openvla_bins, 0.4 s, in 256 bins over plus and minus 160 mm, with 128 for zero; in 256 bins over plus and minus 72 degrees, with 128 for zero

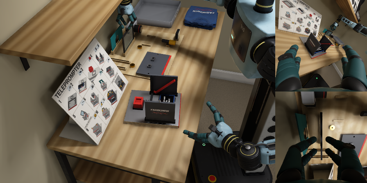R -60 -377 1623, 6 72 70, 94 20 -28, 21, tips 19 -19 131, 19 19 131, -19 19 131, -19 -19 131. L 228 106 1039, -50 -42 76, 63 -78 -1, 112, tips 19 66 131, 19 -66 131, -19 -66 131, -19 66 131. Base. Camera 1024, -5 -72 -69

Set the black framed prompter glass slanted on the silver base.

130 143 142 128 128 128 49 128 128 128 128 128 128 128 128 128 128 128 128 128 128 128 128 128 128 255 128 128 128 128 128 128 128 128 128 128 128 128 128 128 128
